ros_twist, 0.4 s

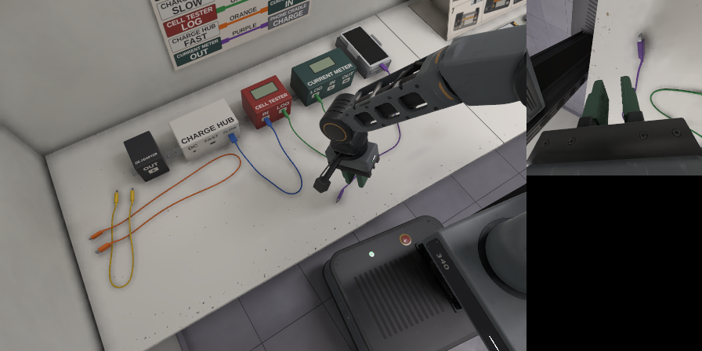R 248 -284 97, -23 32 -92, 54 -74 -39, 20. Base. Camera 562 -61 793, -15 -40 -90, -93 37 -1

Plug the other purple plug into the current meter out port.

twist: {linear: {x: 0.017, y: -0.003, z: 0.001}, angular: {x: -0.24, y: -0.18, z: 0.06}}
gripper: {position: 0.017}
cmd_vel: {linear: {x: -0.001, y: 0.000}, angular: {z: -0.001}}
